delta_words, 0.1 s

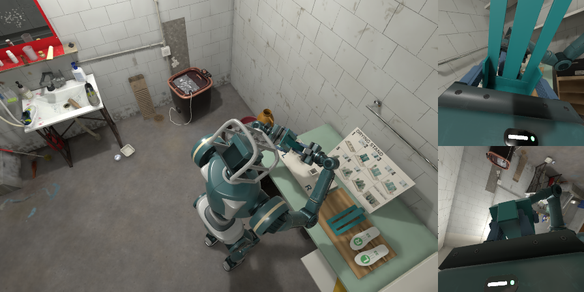R 413 1142 771, -61 35 71, -50 53 -69, 29. L 381 1131 786, 75 -12 -65, -50 53 -68, 94. Base. Camera 2292, 0 83 56, 100 0 0

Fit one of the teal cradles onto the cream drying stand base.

R right 0 tipaway 0 close 29 L right 0 close 10 B500500500
